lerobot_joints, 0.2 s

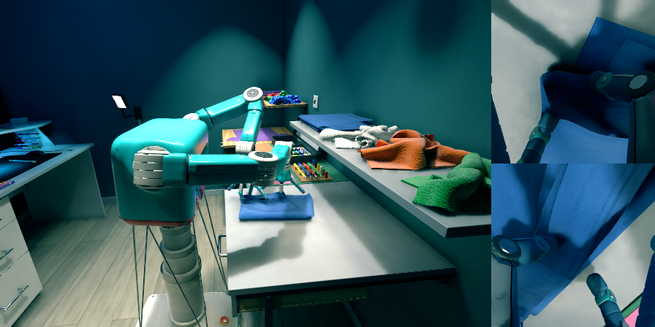R joints 90 2 -73 60 85 -78 -6, 453 133 788, -1 17 -99, 18 97 16, 41, tips 0 -27 123, 93 0 112, 0 27 123, -96 0 109. L joints 112 41 -112 132 -92 52 167, 298 114 786, -1 -1 -100, 52 85 -1, 41, tips 0 27 123, 95 0 110, 0 -28 123, -96 0 109. Torso joints 334. Base. Camera 308 -913 1298, -1 94 -33, 100 0 -3
{"right_j1.pos": 89.8, "right_j2.pos": 2.1, "right_j3.pos": -73.2, "right_j4.pos": 59.7, "right_j5.pos": 84.9, "right_j6.pos": -77.5, "right_j7.pos": -5.5, "right_grip.pos": 33, "right_thumb_x.pos": 0.0, "right_thumb_y.pos": -27.4, "right_thumb_z.pos": 123.4, "right_index_x.pos": 92.8, "right_index_y.pos": 0.0, "right_index_z.pos": 111.5, "right_middle_x.pos": 0.0, "right_middle_y.pos": 27.2, "right_middle_z.pos": 123.4, "right_ring_x.pos": -96.2, "right_ring_y.pos": 0.0, "right_ring_z.pos": 108.5, "left_j1.pos": 111.6, "left_j2.pos": 40.6, "left_j3.pos": -111.5, "left_j4.pos": 131.7, "left_j5.pos": -92.5, "left_j6.pos": 51.9, "left_j7.pos": 167.0, "left_grip.pos": 33, "left_thumb_x.pos": 0.0, "left_thumb_y.pos": 26.7, "left_thumb_z.pos": 122.8, "left_index_x.pos": 94.8, "left_index_y.pos": 0.0, "left_index_z.pos": 109.9, "left_middle_x.pos": 0.0, "left_middle_y.pos": -27.8, "left_middle_z.pos": 123.0, "left_ring_x.pos": -96.0, "left_ring_y.pos": 0.0, "left_ring_z.pos": 108.6, "t1.pos": 333.5, "forward.pos": 0.0, "left.pos": 0.0, "turn_left.pos": 0.0}

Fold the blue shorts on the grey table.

{"right_j1.pos": 89.7, "right_j2.pos": 1.7, "right_j3.pos": -73.1, "right_j4.pos": 59.3, "right_j5.pos": 84.7, "right_j6.pos": -76.9, "right_j7.pos": -5.6, "right_grip.pos": 31, "right_thumb_x.pos": 0.0, "right_thumb_y.pos": -27.2, "right_thumb_z.pos": 123.0, "right_index_x.pos": 96.2, "right_index_y.pos": 0.0, "right_index_z.pos": 108.3, "right_middle_x.pos": 0.0, "right_middle_y.pos": 26.3, "right_middle_z.pos": 123.2, "right_ring_x.pos": -96.3, "right_ring_y.pos": 0.0, "right_ring_z.pos": 108.4, "left_j1.pos": 111.4, "left_j2.pos": 41.3, "left_j3.pos": -111.9, "left_j4.pos": 132.1, "left_j5.pos": -92.9, "left_j6.pos": 51.9, "left_j7.pos": 166.9, "left_grip.pos": 32, "left_thumb_x.pos": 0.0, "left_thumb_y.pos": 26.7, "left_thumb_z.pos": 122.8, "left_index_x.pos": 96.3, "left_index_y.pos": 0.0, "left_index_z.pos": 108.4, "left_middle_x.pos": 0.0, "left_middle_y.pos": -26.7, "left_middle_z.pos": 123.1, "left_ring_x.pos": -96.7, "left_ring_y.pos": 0.0, "left_ring_z.pos": 108.7, "t1.pos": 333.5, "forward.pos": 0.3, "left.pos": 0.0, "turn_left.pos": 0.0}
